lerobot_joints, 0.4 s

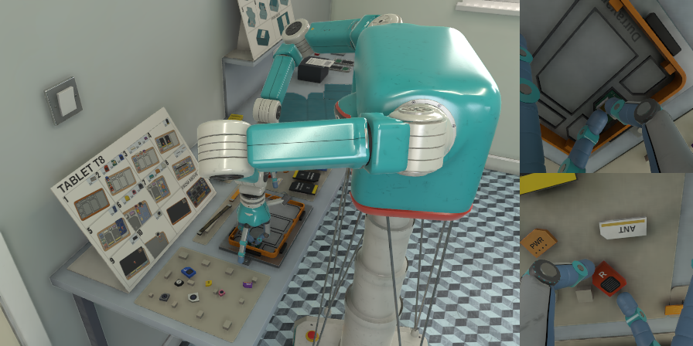R joints 63 52 -93 113 65 -65 57, 357 -217 19, 0 0 -100, 92 38 0, 33, tips 0 -23 123, 97 0 108, 0 23 123, -97 0 108. L joints 88 30 -114 107 -103 50 -98, 346 106 28, -1 0 -100, -96 28 1, 2, tips 0 8 123, 85 0 118, 0 -8 123, -78 0 121. Torso joints 511. Base. Camera 195 958 837, 13 -81 -57, -99 -15 -1
{"right_j1.pos": 63.4, "right_j2.pos": 52.3, "right_j3.pos": -92.7, "right_j4.pos": 112.7, "right_j5.pos": 65.3, "right_j6.pos": -65.1, "right_j7.pos": 57.0, "right_grip.pos": 26, "right_thumb_x.pos": 0.0, "right_thumb_y.pos": -23.1, "right_thumb_z.pos": 123.2, "right_index_x.pos": 96.8, "right_index_y.pos": 0.0, "right_index_z.pos": 108.0, "right_middle_x.pos": 0.0, "right_middle_y.pos": 23.4, "right_middle_z.pos": 123.4, "right_ring_x.pos": -96.8, "right_ring_y.pos": 0.0, "right_ring_z.pos": 108.0, "left_j1.pos": 87.8, "left_j2.pos": 29.9, "left_j3.pos": -114.5, "left_j4.pos": 106.9, "left_j5.pos": -102.6, "left_j6.pos": 49.8, "left_j7.pos": -97.9, "left_grip.pos": 2, "left_thumb_x.pos": 0.0, "left_thumb_y.pos": 7.7, "left_thumb_z.pos": 122.9, "left_index_x.pos": 84.7, "left_index_y.pos": 0.0, "left_index_z.pos": 117.8, "left_middle_x.pos": 0.0, "left_middle_y.pos": -7.9, "left_middle_z.pos": 122.9, "left_ring_x.pos": -77.8, "left_ring_y.pos": 0.0, "left_ring_z.pos": 121.2, "t1.pos": 511.2, "forward.pos": 0.0, "left.pos": 0.0, "turn_left.pos": 0.0}

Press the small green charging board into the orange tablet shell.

{"right_j1.pos": 63.3, "right_j2.pos": 52.1, "right_j3.pos": -92.7, "right_j4.pos": 112.5, "right_j5.pos": 65.2, "right_j6.pos": -65.1, "right_j7.pos": 57.0, "right_grip.pos": 16, "right_thumb_x.pos": 0.0, "right_thumb_y.pos": -18.3, "right_thumb_z.pos": 122.2, "right_index_x.pos": 94.8, "right_index_y.pos": 0.0, "right_index_z.pos": 109.0, "right_middle_x.pos": 0.0, "right_middle_y.pos": 16.6, "right_middle_z.pos": 121.4, "right_ring_x.pos": -94.8, "right_ring_y.pos": 0.0, "right_ring_z.pos": 109.0, "left_j1.pos": 88.4, "left_j2.pos": 30.7, "left_j3.pos": -114.1, "left_j4.pos": 107.7, "left_j5.pos": -101.9, "left_j6.pos": 50.1, "left_j7.pos": -97.3, "left_grip.pos": 0, "left_thumb_x.pos": 0.0, "left_thumb_y.pos": 7.7, "left_thumb_z.pos": 122.0, "left_index_x.pos": 91.7, "left_index_y.pos": 0.0, "left_index_z.pos": 112.8, "left_middle_x.pos": 0.0, "left_middle_y.pos": -5.8, "left_middle_z.pos": 120.9, "left_ring_x.pos": -90.8, "left_ring_y.pos": 0.0, "left_ring_z.pos": 113.2, "t1.pos": 511.5, "forward.pos": 0.0, "left.pos": 0.0, "turn_left.pos": 0.0}
